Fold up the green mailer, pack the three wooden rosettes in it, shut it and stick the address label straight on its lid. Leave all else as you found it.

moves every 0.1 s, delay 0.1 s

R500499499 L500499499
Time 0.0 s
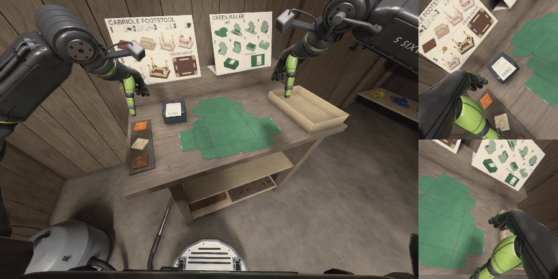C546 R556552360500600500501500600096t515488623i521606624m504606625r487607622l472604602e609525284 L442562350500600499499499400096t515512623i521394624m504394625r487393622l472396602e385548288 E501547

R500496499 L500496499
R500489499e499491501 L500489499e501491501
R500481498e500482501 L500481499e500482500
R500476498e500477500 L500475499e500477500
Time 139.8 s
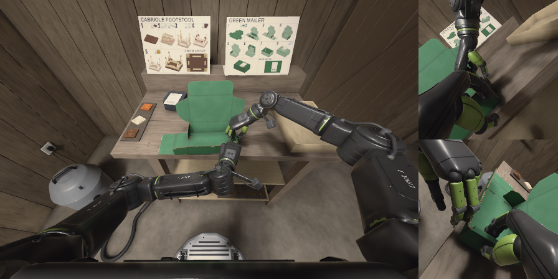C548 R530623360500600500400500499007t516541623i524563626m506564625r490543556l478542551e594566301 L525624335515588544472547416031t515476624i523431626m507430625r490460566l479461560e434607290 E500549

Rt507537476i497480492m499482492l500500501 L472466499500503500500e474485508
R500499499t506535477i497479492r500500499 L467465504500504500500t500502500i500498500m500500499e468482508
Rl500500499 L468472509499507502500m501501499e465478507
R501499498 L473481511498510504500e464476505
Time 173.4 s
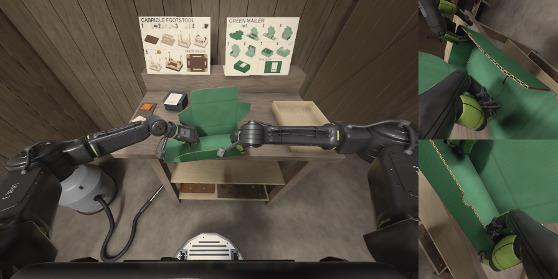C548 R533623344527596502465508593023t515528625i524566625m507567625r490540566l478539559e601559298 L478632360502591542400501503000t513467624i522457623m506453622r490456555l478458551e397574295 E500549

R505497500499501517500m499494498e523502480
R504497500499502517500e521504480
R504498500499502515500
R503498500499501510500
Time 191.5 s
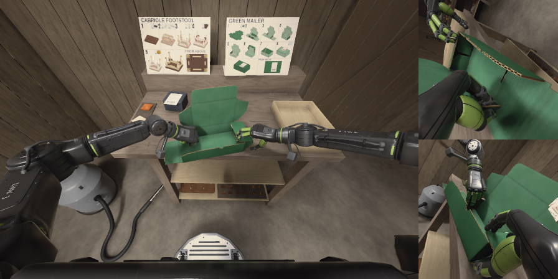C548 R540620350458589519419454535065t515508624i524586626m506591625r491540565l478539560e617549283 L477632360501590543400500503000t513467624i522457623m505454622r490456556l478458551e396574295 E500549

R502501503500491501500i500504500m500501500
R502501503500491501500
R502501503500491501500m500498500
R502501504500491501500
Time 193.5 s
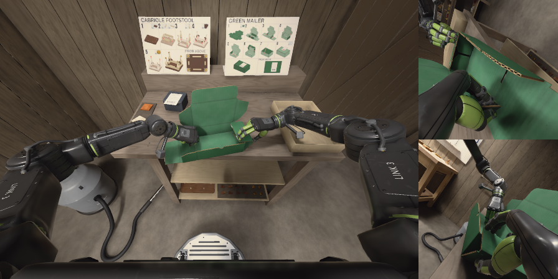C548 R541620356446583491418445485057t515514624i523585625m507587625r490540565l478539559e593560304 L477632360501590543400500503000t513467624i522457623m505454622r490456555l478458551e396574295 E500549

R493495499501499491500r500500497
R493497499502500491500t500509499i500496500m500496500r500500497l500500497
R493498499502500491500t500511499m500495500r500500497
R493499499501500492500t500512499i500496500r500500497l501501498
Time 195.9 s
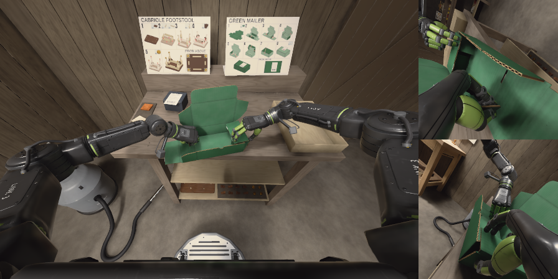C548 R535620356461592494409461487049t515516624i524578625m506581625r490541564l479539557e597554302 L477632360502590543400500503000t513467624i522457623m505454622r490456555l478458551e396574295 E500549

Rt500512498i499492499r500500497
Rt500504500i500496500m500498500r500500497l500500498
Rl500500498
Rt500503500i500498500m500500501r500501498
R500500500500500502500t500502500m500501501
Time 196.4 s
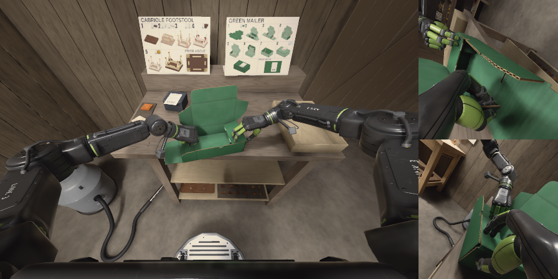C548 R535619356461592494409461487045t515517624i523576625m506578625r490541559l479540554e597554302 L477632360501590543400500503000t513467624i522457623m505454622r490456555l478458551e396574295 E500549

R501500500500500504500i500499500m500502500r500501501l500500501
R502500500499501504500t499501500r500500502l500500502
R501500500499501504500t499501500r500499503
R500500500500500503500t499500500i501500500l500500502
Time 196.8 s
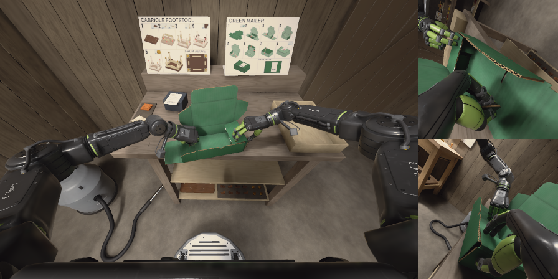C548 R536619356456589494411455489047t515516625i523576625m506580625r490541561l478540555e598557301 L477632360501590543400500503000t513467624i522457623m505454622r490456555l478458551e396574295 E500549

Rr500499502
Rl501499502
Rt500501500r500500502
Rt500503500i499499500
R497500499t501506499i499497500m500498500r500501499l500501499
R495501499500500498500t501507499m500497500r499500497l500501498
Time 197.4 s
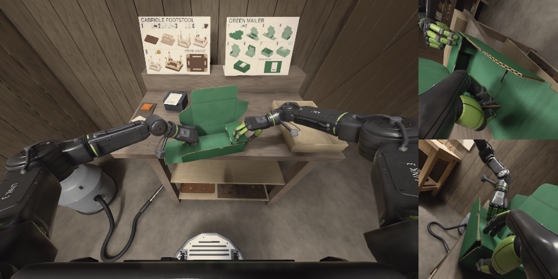C548 R536619356455589494412454488047t514516625i524576625m506580625r491540564l479539558e598557301 L477632360501590543400500503000t513467624i522457623m505454622r490456555l478458551e396574295 E500549

R495502499501500494500
R496503499501500489500t501507499i500495499m500498500r500500499
R496504499502500487500
R497506499502500487500i500495499
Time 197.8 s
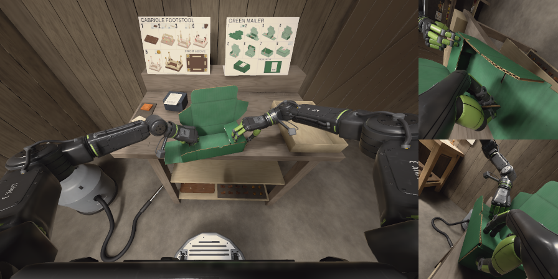C548 R535620356464593495408464488045t515517624i524576625m506579625r490541561l479540556e597552302 L477632360501590543400500503000t513467624i522457623m505454622r490456555l478458551e396574295 E500549

R499507499501500491500
hold
R500509500
hold
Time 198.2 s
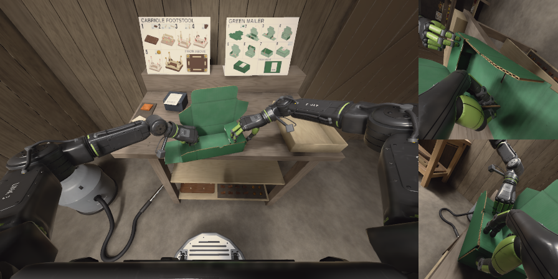C548 R534619356471596497405471487045t515517624i524576625m506578624r490541562l479540556e597550303 L477632360501590543400500503000t513467624i522457623m505454622r490456555l478458551e396574295 E500549

R500509499500500498500
R502507499499500503500
R503505500498500508500
R504502500498500511500
R504499499498500513500
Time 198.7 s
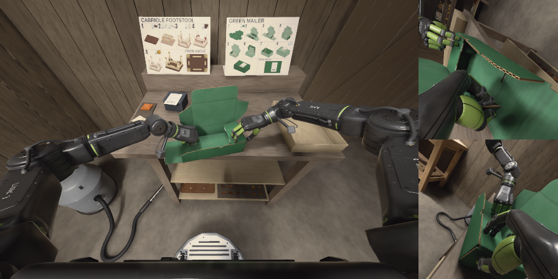C548 R535620356462592495408462488043t515519624i524575625m506578625r490541562l479540556e598555301 L477632360501590543400500503000t513467624i522457623m505454622r490456555l478458551e396574295 E500549

R503497499498500513500t501506500m500498500
R503496499499501512500t501506500i500497500m500498500
R503496499499501511500i500497500m500498500
R502497499499501511500t501505499i500497500m500497499r500501499
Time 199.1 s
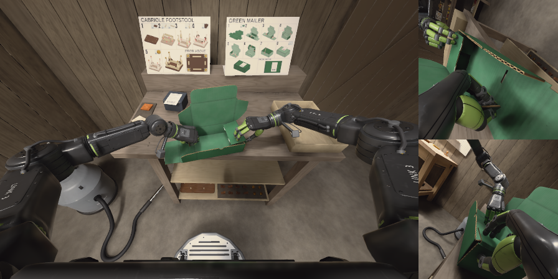C548 R536618355446584493417445490036t515523624i524571625m506575625r490541562l479540556e599561300 L477632360502591542400500503000t514467624i522457623m505454622r490456555l478458551e396574295 E500549

R501498500499500507500t501505499i499497500l500500499
Rm500498500r499501498l500501498
Rt500502500i500498500
Rt500501500i500499500m500500501
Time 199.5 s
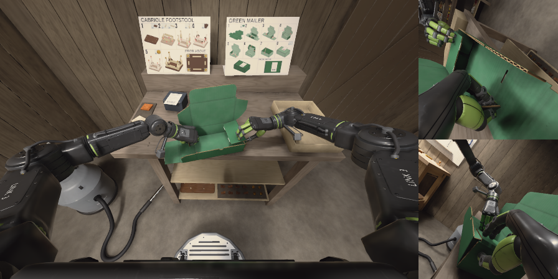C548 R537617355439579493422438490032t515525624i523569625m506573625r490542560l478541554e598564300 L477632360502591542400501503000t514467624i522457623m505454622r490456556l478458551e396574295 E500549

R499499499500501500500t500503500i500498500m500499500r500499501l501499501
R500500499500503500500t501505500r500499502
R501500499500505500500t501506499i500497499m500498499l501499502
R501500499500506501500t501506499i500496499m500498500
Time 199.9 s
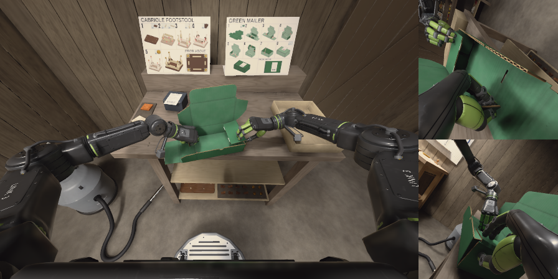C548 R537618355439579495421438494030t515525624i524569625m506572624r490541561l479540555e601563298 L477632360502591542400501503000t514467624i522457623m505454622r490456556l478458551e396574295 E500549

R501500499500506501500m500498500r500500501l500500501
R501500498500507499500
R501500498500509498500i499496500r500500501
R501500498500510497500m500499500
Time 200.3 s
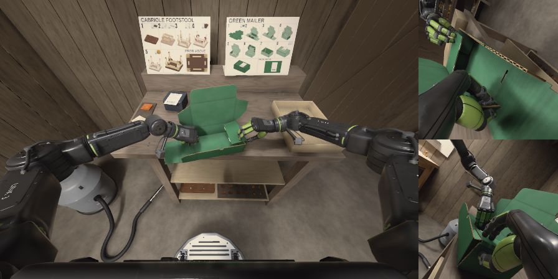C548 R538618355439579502421439502027t514527624i524568625m506570625r490541562l478540556e606562294 L477632360502591542400500503000t514467624i522457623m505454622r490456556l478458551e396574295 E500549

R500500498500509497500
R499500499500506498500t501505499i500496499m500498500
hold
R499500500
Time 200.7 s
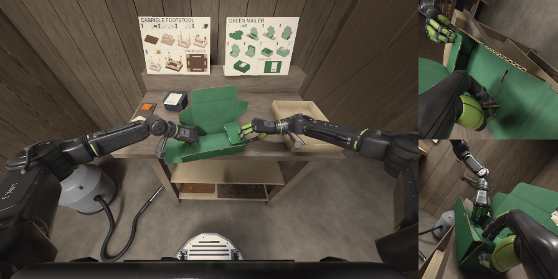C548 R539618355442581507420441510026t514527624i524566625m506569625r490541562l478540556e610561291 L477632360501591542400500503000t513467624i522457623m505454622r490456556l478458551e396574295 E500549

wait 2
R499500499499502497500t502505499
R499500498498504494500t501504500
R499500498498505492500t500501500i500499500m500499500
R499500498499505492500t500498500i500501500m500501500
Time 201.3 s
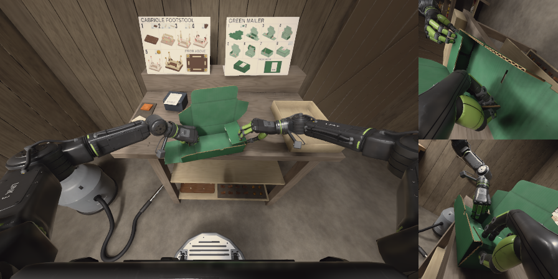C548 R539618355446584508417446514026t514528624i524566625m506570625r490541562l478540556e611558290 L477632360501590543400500503000t513467624i522457623m505454622r490456556l478458551e396574295 E500549

R499501497499505492500t500496500i500504500m500502500
R500501497498506492500t500499500i500501500m500499500
R499501496498510493500t500498500i500502500m500501500e506484495
R498502495498514495500t500494500i500507500m500504500
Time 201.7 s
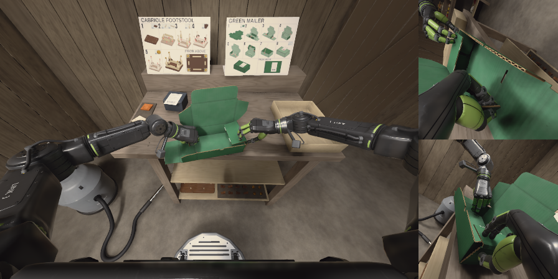C548 R539618354457590511413455522031t514525624i524569625m506574625r490541562l478540556e614552287 L477632360501590543400500503000t513467624i522457623m505454622r490456556l478458551e396574295 E500549

R499502494498516496500t501492500i500510500m500506500r500500502l500500502
R498502494498516496500i500509500m500505500
R497501495498516496500t501494500i500505500m500505500r500500502
R497501496498516496500m500504500r500500502l501500501
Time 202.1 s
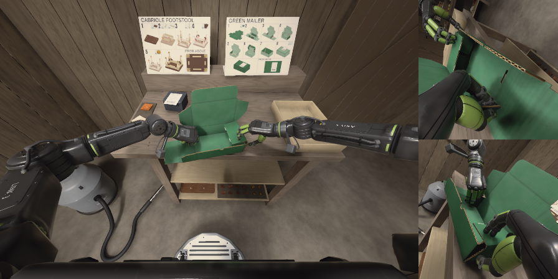C548 R539618352466592518419461543047t515518624i524579625m506581625r490541564l478540558e616546284 L477632360501590543400500503000t513467624i522457623m505454622r490456556l478458551e396574295 E500549

R496501496498516498500t500497501m500503501
R495501497499516499500
R495500497499515499500m500500501l500499501
R495500497499515499500m500499501
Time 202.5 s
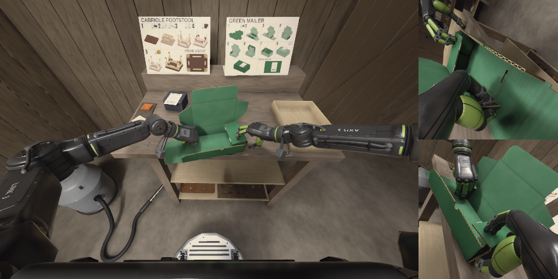C548 R538618351473593524431464562053t515514625i524580625m506585625r490541566l479540559e616542283 L477632360501590543400500503000t513467624i522457623m505454622r490456556l478458551e396574295 E500549

R494501497499515499500m500498500
R494501498499515499500m500497500
R494501499500515500500e497509505
R494501499502514501500t500502499i500498500m500495500e501517502
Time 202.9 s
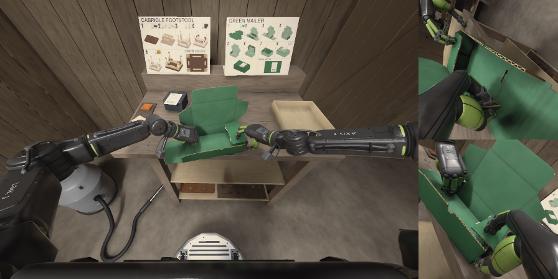C548 R537618350480593529446464577053t515514625i524580625m506584625r490541566l478539560e615542285 L477632360501590543400500503000t513467624i522457623m505454622r490456556l478458551e396574295 E500549

R494501499502513501500m500495500e501519502
R494501500502512501500t500504500i500496500e498520504
R495502501502506502500m500495500
R497503501503500502500t500504500i500495500m500495500
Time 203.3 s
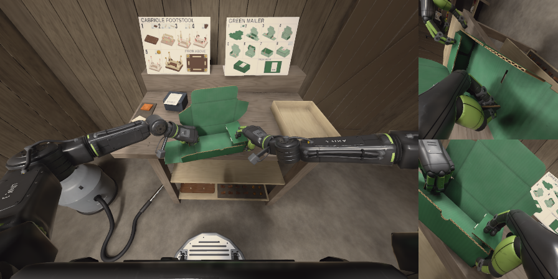C548 R535618350484592536462461584047t515517624i524577625m506581625r490541566l478539560e615550286 L477632360501590543400500503000t513467624i522457623m505454622r490456556l478458551e396574295 E500549

R498503502503498501500m500495500
R498503502502497501500t500504500i500496500m500495500
R497503502501497498500m500495500
R497504502501497495500t500499500i500496500m500495500
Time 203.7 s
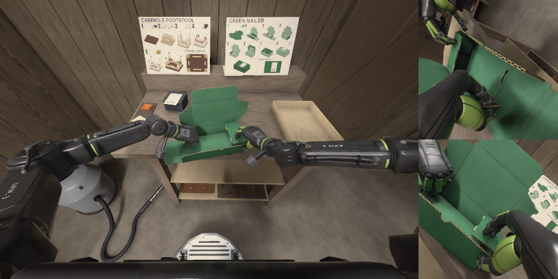C548 R534618351481590540460456581040t515520624i524572625m506577625r490541566l478539560e616552285 L477632360501590543400500503000t513467624i522457623m505454622r490456556l478458551e396574295 E500549

R496503502501497493500m500495500
R496502502500498493500m500495500
Rm500496500
Rt500502500m500501500
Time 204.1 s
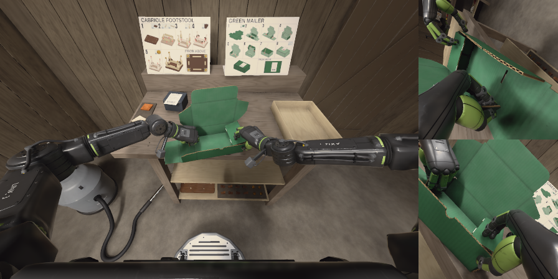C548 R533619351488591541454459579037t515519624i524569625m506573625r490541566l478539560e613550288 L477632360501590543400500503000t513467624i522457623m505454622r490456556l478458551e397574295 E500549

R499502500t502518496i499492498m500493498r500500499l500501499
Rt503534490i498485496m500485495r500500497l501500497
Rt504540484i498482494m499481493l501501497
Rt502525490i499491497m499486495r500500497
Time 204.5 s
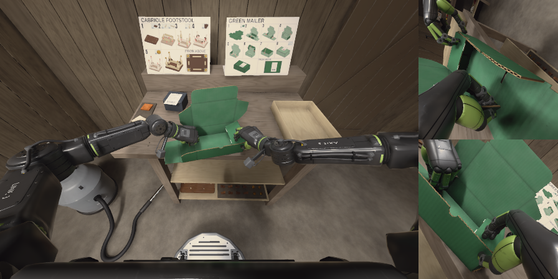C548 R533619351488591540454459579010t516537621i522557622m507567623r490541564l479539558e613550288 L477632360501590543400500503000t514467624i522457623m505454622r490456556l478458551e396574295 E500549

Rt501512496i499494499m499491499r500500497l501501497
Rt500505499i500497500m500495500
Rt500500501i500499501m500498501r500500497l500500498
Rt500497501i501502500m500501501r500501497l500500498
